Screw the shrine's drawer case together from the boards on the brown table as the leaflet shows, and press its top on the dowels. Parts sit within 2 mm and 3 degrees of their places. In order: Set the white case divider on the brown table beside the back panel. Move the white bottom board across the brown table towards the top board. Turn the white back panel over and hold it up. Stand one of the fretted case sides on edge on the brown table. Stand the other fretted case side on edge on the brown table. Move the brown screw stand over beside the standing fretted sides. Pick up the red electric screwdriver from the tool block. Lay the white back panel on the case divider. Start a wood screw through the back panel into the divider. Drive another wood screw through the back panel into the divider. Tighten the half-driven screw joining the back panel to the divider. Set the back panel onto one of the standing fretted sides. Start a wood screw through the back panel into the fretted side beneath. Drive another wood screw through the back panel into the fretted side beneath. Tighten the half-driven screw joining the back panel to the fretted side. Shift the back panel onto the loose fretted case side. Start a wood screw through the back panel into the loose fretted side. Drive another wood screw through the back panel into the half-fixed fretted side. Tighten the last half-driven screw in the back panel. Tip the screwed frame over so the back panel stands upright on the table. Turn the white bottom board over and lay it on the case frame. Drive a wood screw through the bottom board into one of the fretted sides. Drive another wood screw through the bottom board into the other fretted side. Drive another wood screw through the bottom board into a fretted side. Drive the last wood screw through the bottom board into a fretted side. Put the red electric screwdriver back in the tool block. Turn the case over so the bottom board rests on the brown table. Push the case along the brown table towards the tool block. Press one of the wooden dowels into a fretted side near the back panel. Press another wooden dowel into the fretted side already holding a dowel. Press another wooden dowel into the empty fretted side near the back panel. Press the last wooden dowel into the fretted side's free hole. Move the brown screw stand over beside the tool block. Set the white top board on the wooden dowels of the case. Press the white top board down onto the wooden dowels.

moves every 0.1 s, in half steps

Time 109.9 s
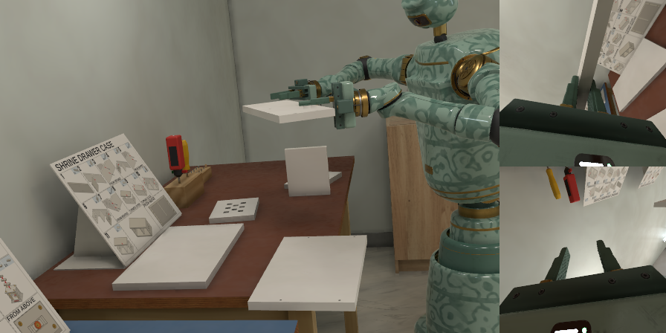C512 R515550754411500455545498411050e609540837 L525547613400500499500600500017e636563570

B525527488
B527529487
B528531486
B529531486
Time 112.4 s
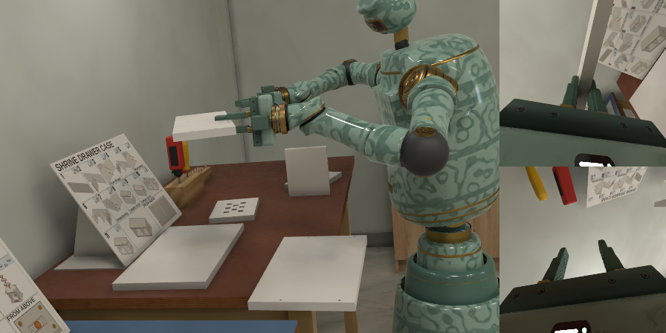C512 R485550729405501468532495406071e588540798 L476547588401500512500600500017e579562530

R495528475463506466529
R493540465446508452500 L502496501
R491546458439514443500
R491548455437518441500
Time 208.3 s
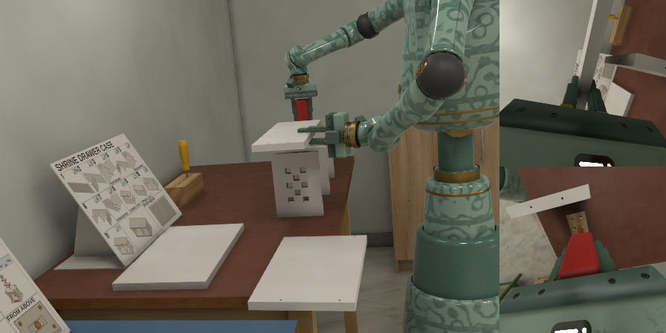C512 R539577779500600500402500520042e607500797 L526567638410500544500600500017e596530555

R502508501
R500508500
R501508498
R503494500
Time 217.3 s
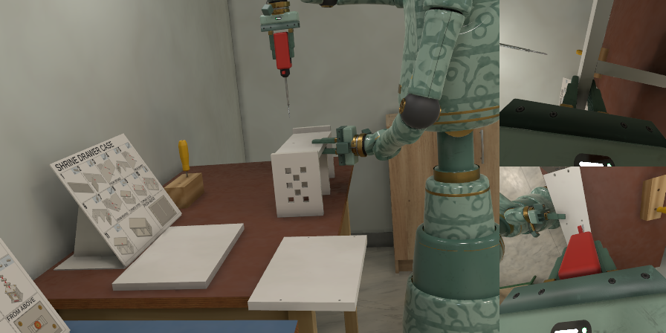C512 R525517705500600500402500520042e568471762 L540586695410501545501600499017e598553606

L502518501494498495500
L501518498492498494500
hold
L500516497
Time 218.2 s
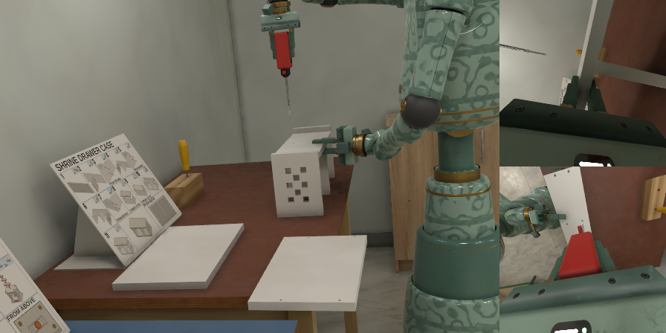C512 R525517705500600500402500520042e568471762 L540586696410501544501600499017e598553607

L501512498
L501506498495500496500
L501496498498500499500
L500488497503500500500
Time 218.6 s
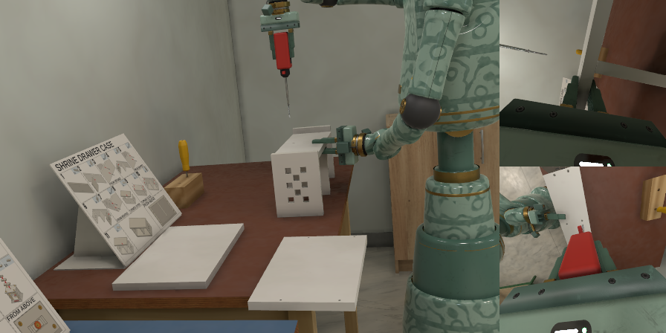C512 R525517705500600500402500520042e568471762 L540586696410502544501600498017e598553606

L501482498504500501500
L501482498505500504500
L503488500
hold
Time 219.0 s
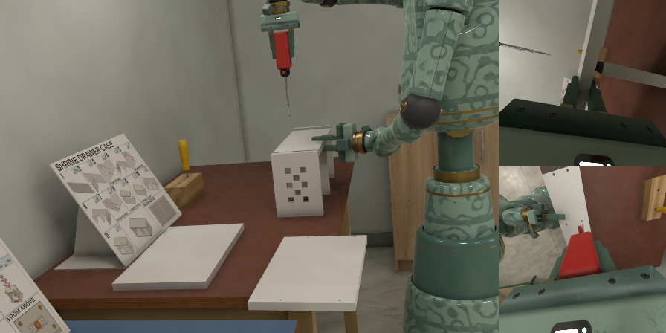C512 R525517705500600500402500520042e568471762 L540584695410501544501600499017e598553605

hold
L501496498503500503500
hold
hold
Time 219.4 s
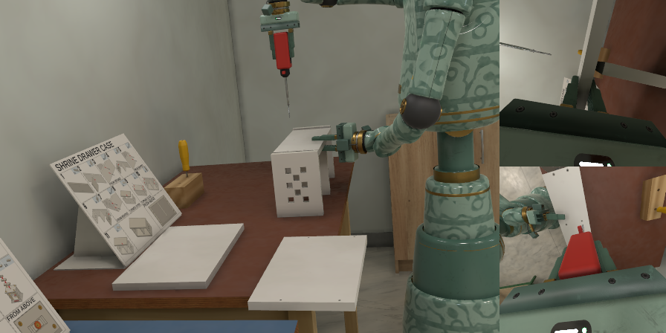C512 R525517705500600500402500520042e568471762 L540584695410501544501600500017e598553605

L501498498
L501500498
L501504498
L503506500
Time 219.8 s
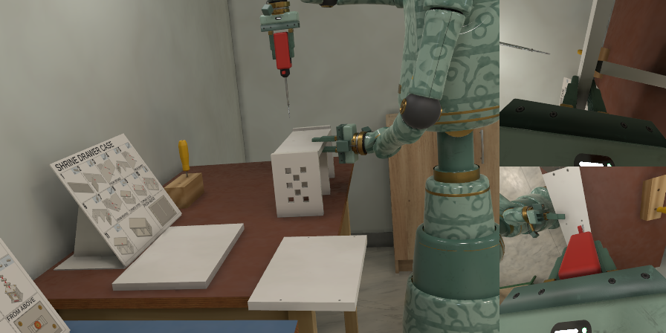C512 R525517705500600500402500520042e568471762 L540585695410501544501600500017e599553605

L503506500
hold
L500498500
hold
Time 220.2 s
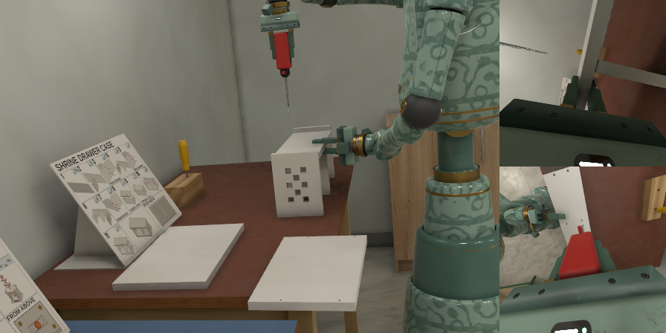C512 R525517705500600500402500520042e568471762 L540586695410501544501600500017e599553606

hold
hold
L503500500499500502500
L503508500497500500500
L502512501497500497500
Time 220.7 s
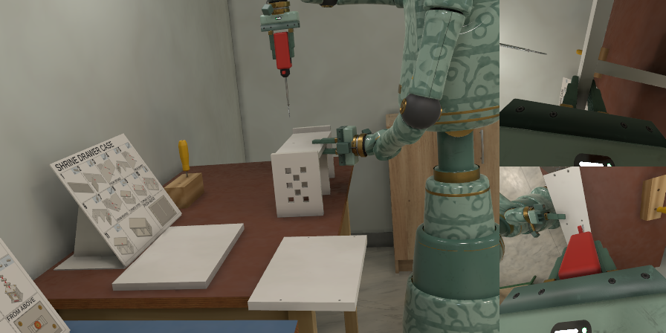C512 R525517705500600500402500520042e568471762 L540586695410501544501600499017e599553607

L501518498494500495500
L500518497491500495500
hold
hold
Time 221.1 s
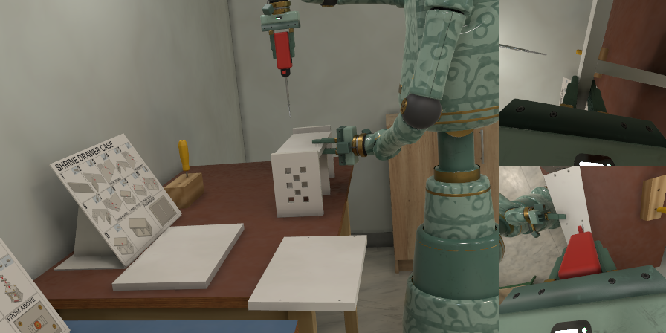C512 R525517705500600500402500520042e568471762 L540586696410501544501600499017e599553607

L500516497
hold
hold
R500518500
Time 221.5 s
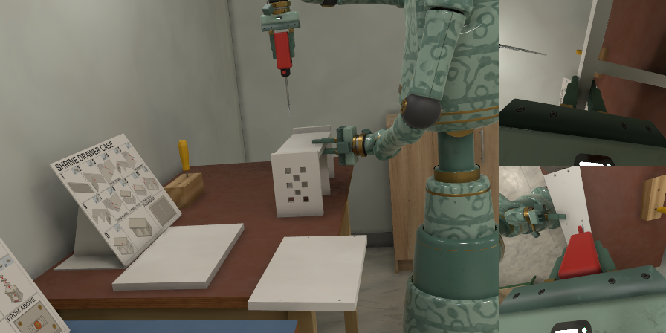C512 R525517705500600500402500521042e568471762 L540586696410502544501600498017e599553607

R500542500
R500566503
R502576504
R503564503
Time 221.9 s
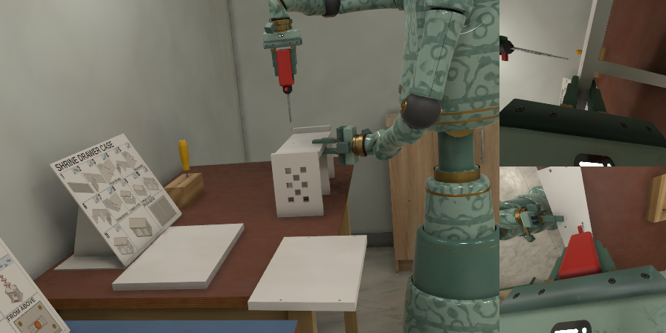C512 R525532705500600500402500521042e568479763 L540586696410502544501600498017e599553607

R502540501
R500516500 L501514496
R499504502
hold
R500498500
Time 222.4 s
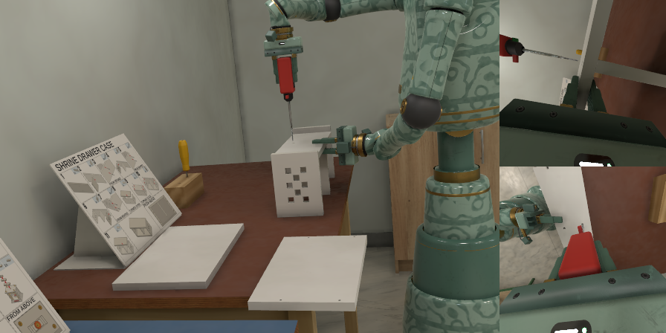C512 R525536706500600500402500520042e569483763 L540586695410502544501600498017e599553607

L501516498
hold
hold
R498498499
L501516496
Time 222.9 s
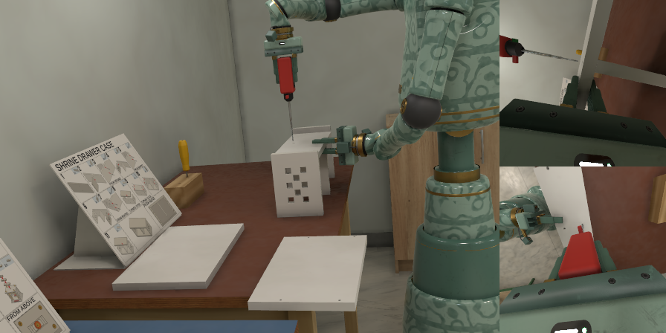C512 R525536705500600500402500521042e569483763 L540586696410502544501600498017e599553607

hold
R499498502
hold
R500500500
R501504498
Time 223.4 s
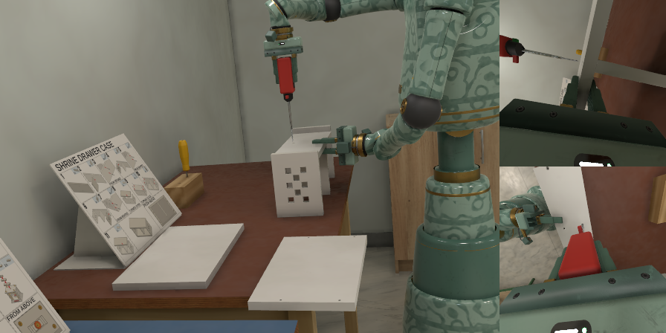C512 R525536705500600500402500521042e569483763 L540586696410502544501600498017e599553607

R501508498
R501510498
R500510500
R500508500
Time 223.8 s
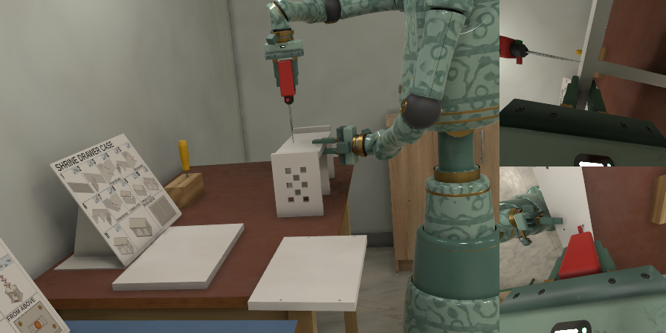C512 R525538705500600500402500521042e569484763 L540586696410502544501600498017e599553607

R500508500
R500510500
R500510500
R499508502
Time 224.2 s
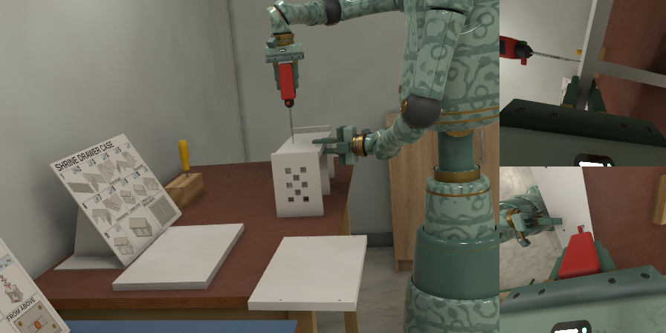C512 R525541705500600500402500521042e569486763 L540586696410502544501600498017e599553607

R499508502
R500508500
R500508500
R500498500
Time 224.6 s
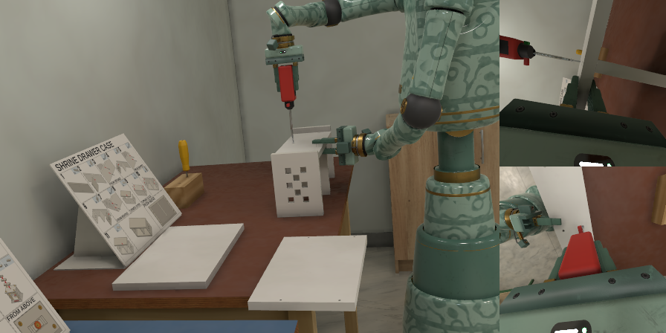C512 R525542705500600500402500521042e569487763 L540586695410502544501600499017e599553607

hold
hold
hold
hold
